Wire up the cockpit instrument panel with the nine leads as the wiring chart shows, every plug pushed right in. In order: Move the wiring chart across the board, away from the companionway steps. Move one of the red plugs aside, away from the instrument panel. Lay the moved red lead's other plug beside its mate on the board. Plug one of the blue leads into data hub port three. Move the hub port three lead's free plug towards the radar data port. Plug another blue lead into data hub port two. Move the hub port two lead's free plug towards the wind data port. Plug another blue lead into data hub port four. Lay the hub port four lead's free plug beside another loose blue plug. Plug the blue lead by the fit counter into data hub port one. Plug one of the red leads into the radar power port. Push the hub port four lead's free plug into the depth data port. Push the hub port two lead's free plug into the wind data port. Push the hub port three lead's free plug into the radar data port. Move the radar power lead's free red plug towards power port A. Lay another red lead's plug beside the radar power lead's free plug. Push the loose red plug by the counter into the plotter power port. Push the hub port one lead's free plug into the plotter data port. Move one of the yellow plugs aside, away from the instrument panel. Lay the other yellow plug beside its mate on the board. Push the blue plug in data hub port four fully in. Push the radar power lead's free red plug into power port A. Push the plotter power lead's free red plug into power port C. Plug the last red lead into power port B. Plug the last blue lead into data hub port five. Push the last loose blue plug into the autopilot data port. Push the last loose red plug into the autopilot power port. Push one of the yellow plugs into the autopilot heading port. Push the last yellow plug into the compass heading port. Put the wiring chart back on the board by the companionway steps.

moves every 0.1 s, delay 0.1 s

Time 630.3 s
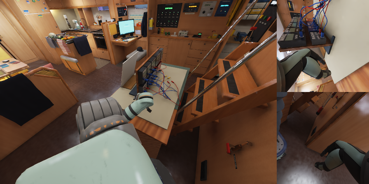C543 R565720168500600500579500561013t513522605i513557605m506537562e519613131 L487628364435574517475500403013t513479605i513443605m505463562e451623303 E562542

B476537499
B474541499
B471544499
B468548499
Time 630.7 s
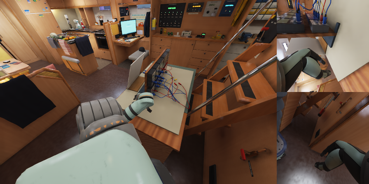C543 R565720168500600500579500561013t513522605i513557605m506537562e519613130 L487628364435574517475500403013t513479605i513443605m505463562e451623302 E562542

B466551500
B464554500
B463556499
B462558499
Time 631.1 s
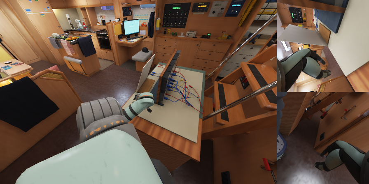C543 R566720168500600500579500561013t513522605i513557605m506537562e521613130 L487628364435574517475500403013t513479605i513443605m505463562e453623302 E562542

B461559499
B460560499
B460560499
L500499500 B461559499
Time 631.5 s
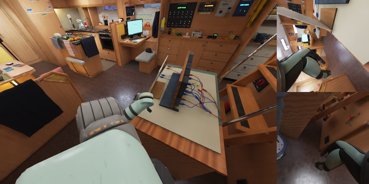C543 R566720168500600500579500561013t513522605i513557605m506537562e521613130 L487628364435574517475500403013t513478605i513443605m505463562e453623301 E562542

B462558499
B462557499
B463555499
B465552499
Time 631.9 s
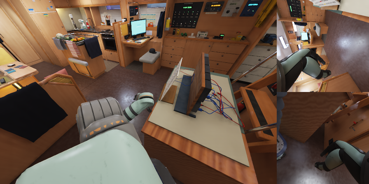C543 R566720168500600500579500561013t513522605i513557605m506537562e521613130 L487628364435574516475500403013t513479605i513443605m505463562e453623301 E562542

B467550499
B470547499
B472543499
B474538500
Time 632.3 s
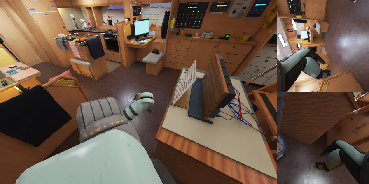C543 R566719168500600500579500561013t513522605i513557605m506537562e521613130 L488628364435574516475500403013t513479605i513443605m505463562e453623302 E562542

B477534500
B481529499
B484524499
B487519500
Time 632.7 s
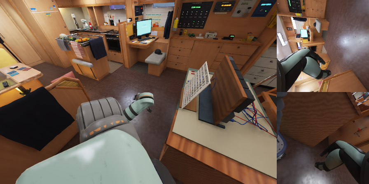C543 R566719168500600500579500561013t513522605i513557605m506537562e520613130 L488628363435574516475500403013t513479605i513443605m505463562e452623302 E562542

B491514500
B495508500
B498504499
B499506495
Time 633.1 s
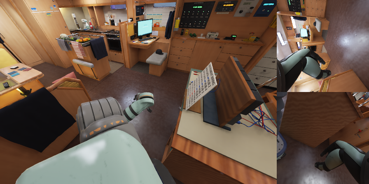C543 R566719168500600500579500561013t513522605i513557605m506537562e519613131 L488628363435574516475500403013t513479605i513443605m505463562e451623303 E562542

B499513488
B498523479
B496533470
B496541463
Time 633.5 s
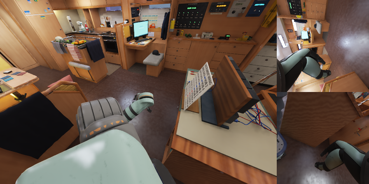C543 R565720169499600501579500561013t513522605i513557605m506537562e516614134 L487627365435574517475500403013t513479605i513443605m505463562e448623306 E562542

B496548457
B495555451
B495560446
B495563442
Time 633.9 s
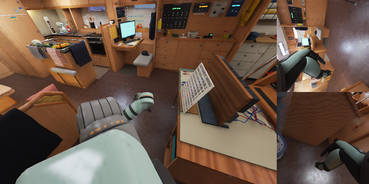C543 R566720169500600500579500561013t513522605i513557605m506537562e518613132 L487628364435574517475500403013t513479605i513443605m505463562e450623304 E562542

B495566440
B495568439
B495568439
B495566441
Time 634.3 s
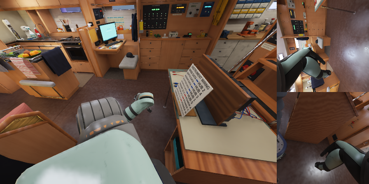C543 R566720168500600500579500561013t513522605i513557605m506537562e523613129 L488628364435574517475500403013t513479605i513443605m505463562e451623300 E562542

B495563443
B495559447
B495553452
B496547458
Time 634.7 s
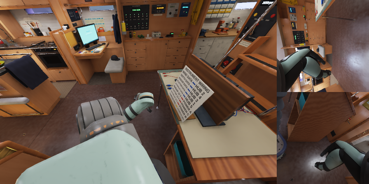C543 R566719168500600500579500561013t513522605i513557605m506537562e522613129 L488628364435574516475500403013t513478605i513443605m505463562e451623299 E562542

B497539464
B497531472
B497522480
B498512489
